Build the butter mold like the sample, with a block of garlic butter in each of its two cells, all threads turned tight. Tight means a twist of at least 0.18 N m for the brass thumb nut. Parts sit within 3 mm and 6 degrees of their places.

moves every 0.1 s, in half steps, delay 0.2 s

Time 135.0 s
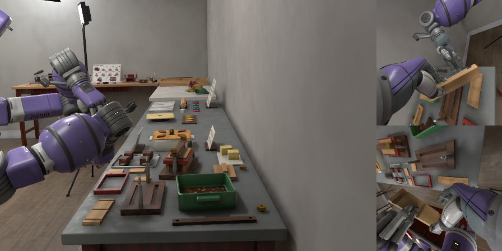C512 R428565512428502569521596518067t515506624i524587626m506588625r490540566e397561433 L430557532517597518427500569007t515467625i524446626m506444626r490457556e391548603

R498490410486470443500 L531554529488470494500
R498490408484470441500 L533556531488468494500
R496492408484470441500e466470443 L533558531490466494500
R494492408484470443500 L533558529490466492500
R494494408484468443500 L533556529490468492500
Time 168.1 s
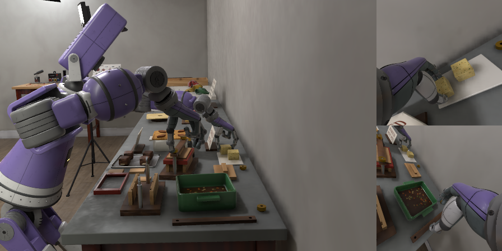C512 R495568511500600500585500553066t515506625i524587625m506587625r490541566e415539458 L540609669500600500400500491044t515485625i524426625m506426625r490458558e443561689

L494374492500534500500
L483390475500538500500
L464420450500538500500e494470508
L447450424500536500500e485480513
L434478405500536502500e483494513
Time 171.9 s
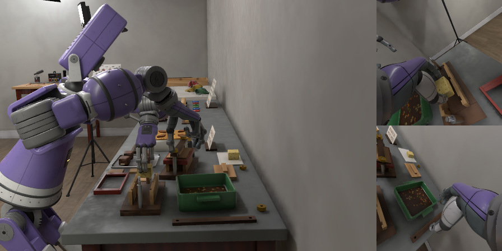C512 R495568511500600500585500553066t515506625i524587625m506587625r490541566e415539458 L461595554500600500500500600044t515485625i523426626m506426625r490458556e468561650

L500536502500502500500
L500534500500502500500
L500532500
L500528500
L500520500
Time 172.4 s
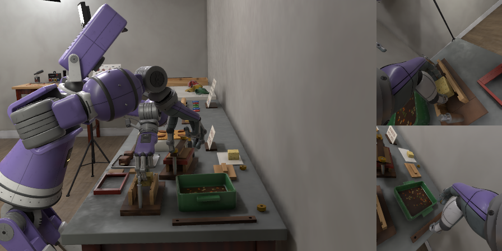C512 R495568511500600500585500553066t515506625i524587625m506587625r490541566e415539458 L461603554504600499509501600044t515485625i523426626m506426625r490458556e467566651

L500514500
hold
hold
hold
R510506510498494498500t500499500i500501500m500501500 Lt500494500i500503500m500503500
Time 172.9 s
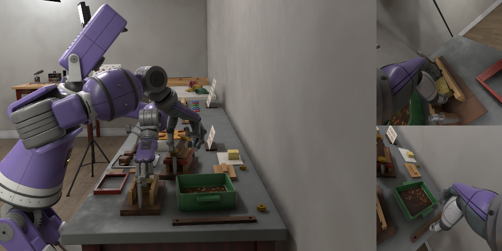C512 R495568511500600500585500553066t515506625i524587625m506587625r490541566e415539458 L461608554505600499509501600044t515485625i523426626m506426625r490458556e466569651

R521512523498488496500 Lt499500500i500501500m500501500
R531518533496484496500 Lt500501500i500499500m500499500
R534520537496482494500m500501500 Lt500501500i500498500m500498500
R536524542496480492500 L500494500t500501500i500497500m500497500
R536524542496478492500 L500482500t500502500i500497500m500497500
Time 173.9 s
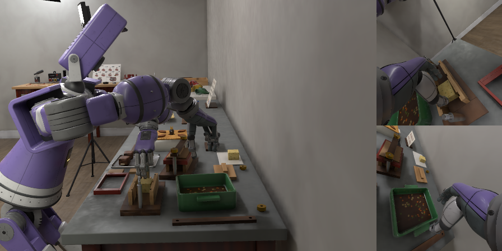C512 R510576526509599496567497574068t515506625i524588625m506588625r490541566e431537465 L461598554505600499508501600056t515491625i524420626m507420625r490458556e468563651

R538522544496478492500e543498528 L529382577500466502500
R538528542496478494500 L529388581500464504500t500499500r500500504
R536520540496480492500 L529388579500466502500
R536522540496480492500 L530400587502466502500
R536522540496478492500 L534420595502466502500
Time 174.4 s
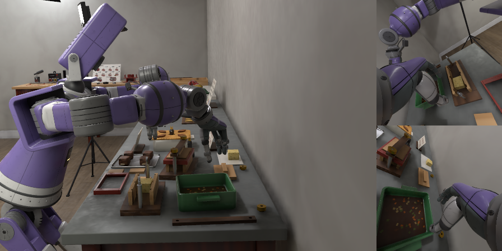C512 R520582537516599495552496586068t515506625i524588625m506588625r490541566e442537472 L467568573503600499480501598054t515488625i524419625m507419625r490460565e463547666

R538522542496478494500 L540446608500464502500
R538522542496480494500 L543468618500464502500
R536522542496480492500 L547486626500464502500e425504579
R536522540496480492500 L547498630500466502500
R536522540496480494500e536514546 L547510630500466500500
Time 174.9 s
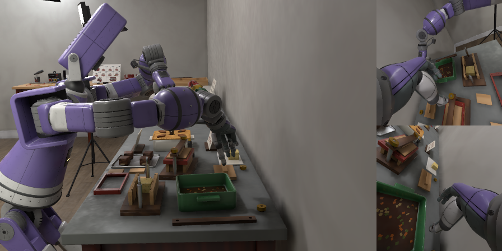C512 R530588547523597495534496594068t515506625i524588625m506588625r490541566e453541481 L476553600502600500450501587054t515488625i524419625m507419625r490460566e450540683

R538520540496478492500e536510550 L547522628502466500500
R538524540494478492500 L545536626502466502500
R538524540496480492500 L545546624500464502500
R534522537496482494500 L541552614500466500500
R531518533496482494500 L536550600502470500500
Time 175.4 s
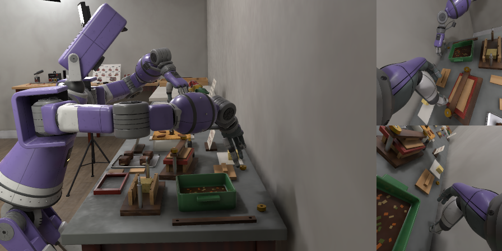C512 R539593557530595497518498598068t515506625i524588625m506588625r490541566e462545494 L487556630501600500429500570054t515488625i524419625m507419625r490460566e430544699

R521514525496486496500 L525536571502480500500
R513510515498492498500 L516522545500488500500
R508504506 L509512522500494500500
R504500502500500498500
R500500500 L500500500
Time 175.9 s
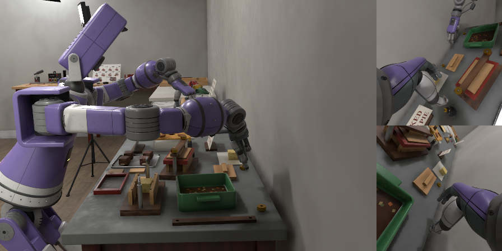C512 R546597565534594498504500600068t515506625i524588625m506588625r490541566e467549505 L495567653500600500415500552054t515488625i524419625m507419625r490460566e418547704

hold
hold
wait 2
B500503500
B500507500
B500512500
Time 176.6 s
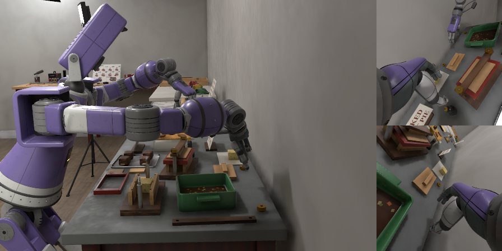C512 R546597565534594498504500600068t515506625i524588625m506588625r490541566e468549505 L495567654500600500414500552054t515488625i524419625m507419625r490460566e417547704

B500515500
B500519500
B500523499
B500526499
B500528499
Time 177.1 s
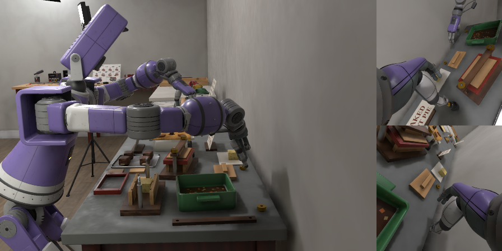C512 R546597571534594498504500600068t515506625i524588625m506588625r490541566e467549511 L495567660500600500414500552054t515488625i524419625m507419625r490460566e417547710

B500530500
B500534500
B500536500
B500537499
B500539499
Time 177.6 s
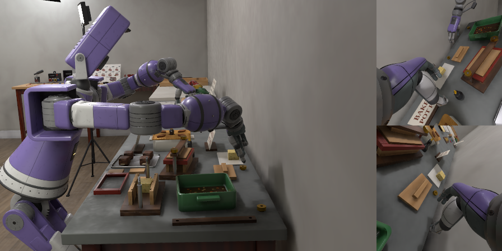C512 R546597585534594498504500600068t515506625i524588625m506588625r490541566e467549526 L495567674500600500415500552054t515488625i524419625m507419625r490460566e418547725

B500540499
B499541499
B499542499
B500542500
B500541500
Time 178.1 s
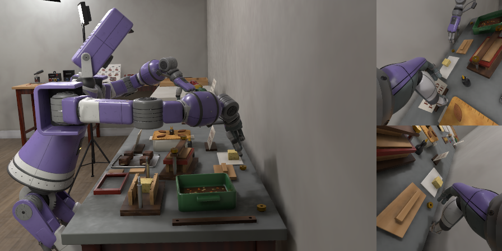C512 R546597603534594498505500600068t515506625i524588625m506588625r490541566e467549546 L495567692500600500415500552054t515488625i524419625m507419625r490460566e418547745

B500540500
B500538499
B500537499
B500535499
B500533500
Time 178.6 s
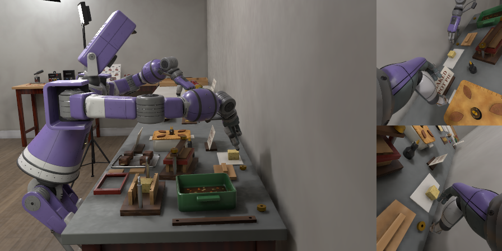C512 R545597626534594498505500600068t515506625i524588625m506588625r490541566e467549567 L495567715500600500415500552054t515488625i524419625m507419625r490460566e418547766

B500530500
B500527499
B500524499
B500521500
B500517500
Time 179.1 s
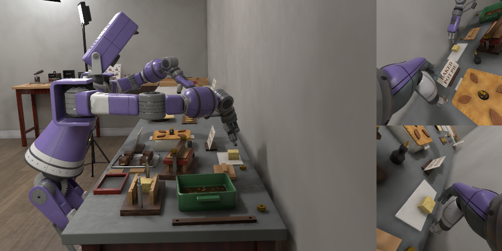C512 R545597642534594498505500600068t515506625i524588625m506588625r490541566e467549583 L495567731500600500415500553054t515488625i524419625m507419625r490460566e418547782

B500513500
B500509500
B500505500
hold
hold
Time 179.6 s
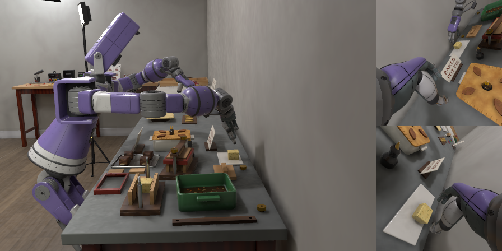C512 R545597650534594498505500600068t515506625i524588625m506588625r490541566e467549591 L495567739500600500415500553054t515488625i524419625m507419625r490460566e418547791

R498514498
R496526498
R496528498500498500500
R498516498
R498508500
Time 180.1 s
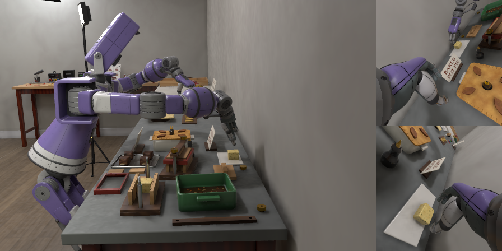C512 R545600650534594498505500600068t515506625i524588625m506588625r490541566e466551591 L495567739500600500415500553054t515488625i524419625m507419625r490460566e418547791

hold
hold
hold
R504522502
R506542506500502500500
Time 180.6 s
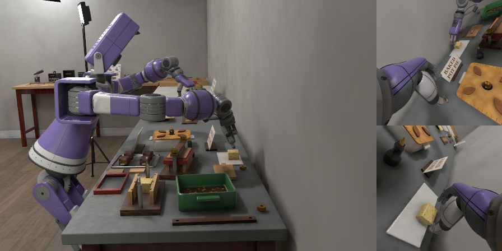C512 R544602650534594498504500600068t515506625i524588625m506588625r490541566e466552591 L495567739500600500415500553054t515488625i524419625m507419625r490460566e418547791

R504546506
R502532502
R500522500
R500514500
hold
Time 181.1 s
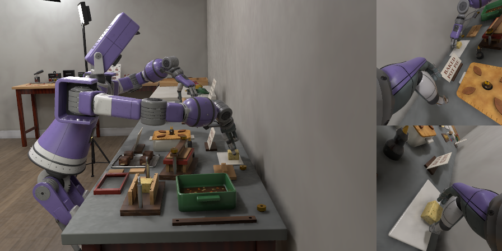C512 R545611651534594498505500600068t515506625i524588625m506588625r490541566e467556593 L495567739500600500415500553054t515488625i524419625m507419625r490460566e418547791

hold
hold
Rt500504500i500495500m500495500
hold
Ri500495500m500495500
Rt500504500i500495500m500495500
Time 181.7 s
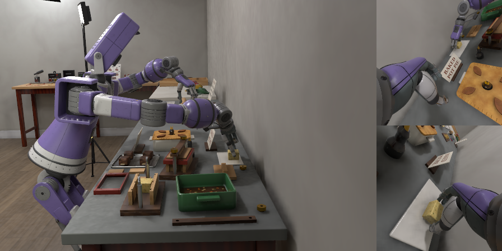C512 R545612651534594498505500600064t515507625i524586625m506586625r490541566e467557593 L495567739500600500415500553054t515488625i524419625m507419625r490460566e418547791

Rt500504500i500495500m500495500
Ri500495500m500495500
Rt500504500i500495500m500495500
Rt500504500i500495500m500495500
Rt500504500i500495500m500495500
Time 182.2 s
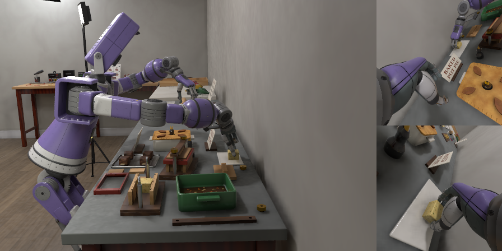C512 R545612651534594498505500600051t515512625i524578625m506579625r490541566e467557593 L495567739500600500415500553054t515488625i524419625m507419625r490460566e418547791

Rt500502500i500499500m500499500
Rt501507499i499498499m500498499r500500499
Rt501512498i499496499m500496498r500500497
hold
Rt500512499i500493500m500493499r500500497
Ri500493499r500500497
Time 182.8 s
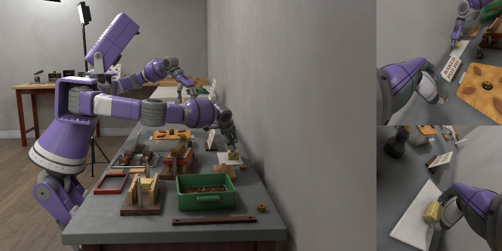C512 R545612651534594498505500600046t515515624i523576625m506576625r490541565e467557593 L495567739500600500415500553054t515488625i524419625m507419625r490460566e418547791

hold
Rr500500497
R498488494
R497464486r500501497
R490450460e486468461
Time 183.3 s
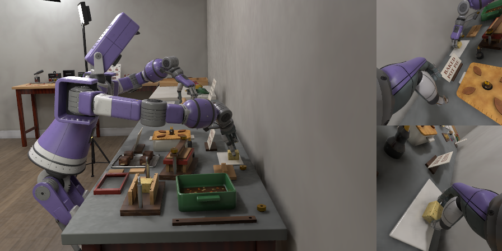C512 R545612651534594498505500600044t515515625i524574625m506574625r490541560e467557593 L495567739500600500415500553054t515488625i524419625m507419625r490460566e418547791

R479452425500498500500e474470439
R470460399r500501498e459480422
R467464389e455486422
R467462389500498500500e453486428
R468464391500496502500e454488440
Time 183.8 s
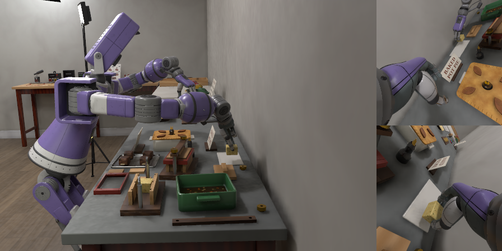C512 R542602637535594498504500600044t515515625i524574625m506574625r490542557e462552581 L495568739500600500415500553054t515488625i524419625m507419625r490460566e418547791

R468464391e452488446
R469464389500498500500e454488450
R470468397500498500500e462490460
R472468403e463490466
R477474421498498502500
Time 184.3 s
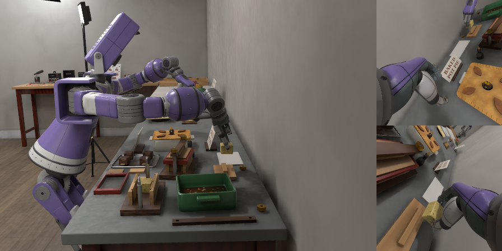C512 R533593609535594499502500600044t515515625i524574625m506574625r490542556e449549565 L495567739500600500415500553054t515488625i524419625m507419625r490460566e418547791

R484484445
R493490470
R496494488500500500500
hold
hold
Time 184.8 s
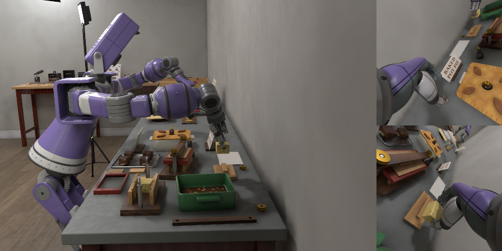C512 R528587591534594499501501600044t515515625i524574625m506574625r490542556e443547560 L495567739500600500415500553054t515488625i524419625m507419625r490460566e418547791

hold
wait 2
B497498500
B491493500
B483487500
B477481500
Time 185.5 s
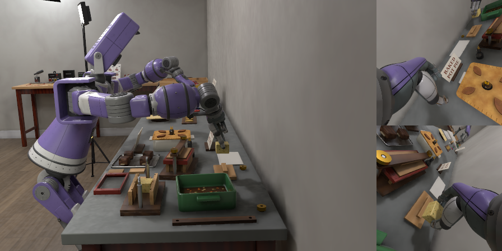C512 R528587590534594499501501600044t515515625i524574625m506574625r490542556e443547559 L495568739500600500415500553054t515488625i524419625m507419625r490460566e418547791

B471476500
B465472501
B460468501
B457466500
B455463500
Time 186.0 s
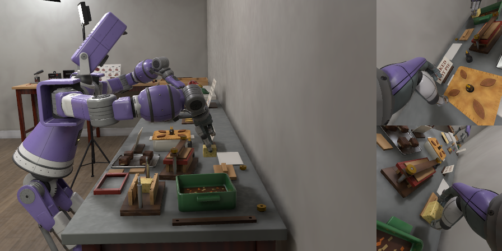C512 R514587579534594499501501600044t515515625i524574625m506574625r490542556e430547549 L481568728500600500415500552054t515488625i524419625m507419625r490460566e405547781

B453462500
R500500498 B452462501
B451461500
B453462501
B456465500
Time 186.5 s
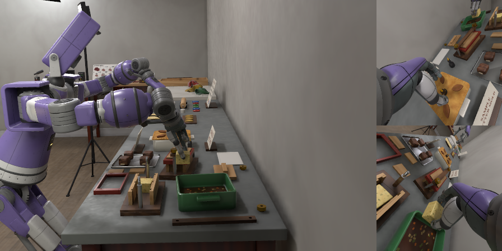C512 R490587560534594499501501600044t515515625i524574625m506574625r490542556e407547531 L457568709500600500415500552054t515488625i524419625m507419625r490460566e382547762

B459467500
B464471500
B469474501
B474479501
B480485500
